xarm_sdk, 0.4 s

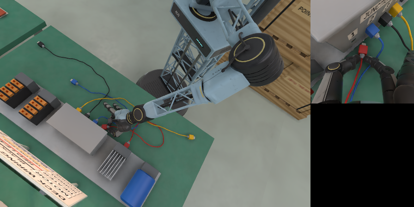R 693 241 876, 48 -27 -84, -36 -93 9, 8, tips 0 -17 176, 30 123 159, 0 14 179, -30 122 160. Base. Camera 787 493 1825, -37 -25 -90, -84 50 21
arm.set_servo_cartesian([693.2, 241.1, 875.8, 173.8, -32.5, -17.6])
arm.set_gripper_position(44)
arm.move_thumb(0.0, -17.0, 175.9)
arm.move_index(30.3, 122.9, 158.7)
arm.move_middle(0.0, 14.1, 178.6)
arm.move_ring(-30.3, 121.9, 159.6)
base.move(0.0, 0.0, 0.0)

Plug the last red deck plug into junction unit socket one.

arm.set_servo_cartesian([679.1, 238.8, 878.1, 173.3, -33.7, -17.4])
arm.set_gripper_position(0)
arm.move_thumb(0.0, 2.3, 167.2)
arm.move_index(30.3, 117.0, 163.5)
arm.move_middle(0.0, -15.1, 164.0)
arm.move_ring(-30.3, 117.3, 163.1)
base.move(-0.1, 0.0, 0.0)
